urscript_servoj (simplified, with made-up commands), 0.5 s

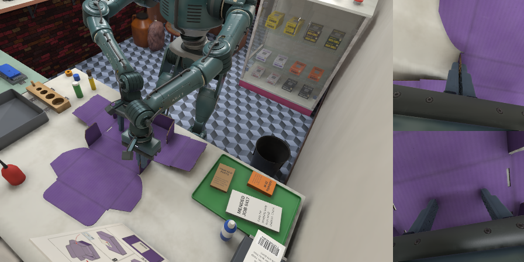R joints 85 0 -110 64 82 -65 70, 543 32 817, 22 0 -98, -2 -100 0, 80. L joints 83 10 -101 33 95 -73 22, 651 163 848, 9 -1 -100, -2 -100 1, 3. Torso joints 382. Base. Camera 977 467 1495, -62 -25 -74, -45 89 8
right: servoj([1.4831, 0.0048, -1.9261, 1.1214, 1.4291, -1.1293, 1.2219])
right: rq_move(69)
left: servoj([1.4479, 0.1688, -1.7582, 0.5685, 1.6599, -1.2729, 0.3815])
left: rq_move(249)
set_torso([0.382])
set_base([0.000, 0.000, 0.0000])

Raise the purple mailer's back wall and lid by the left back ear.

right: servoj([1.4700, 0.0041, -1.9314, 1.1120, 1.4259, -1.1175, 1.2193])
left: servoj([1.4842, 0.2951, -1.7884, 0.8450, 1.5915, -1.1984, 0.5476])
left: rq_move(246)
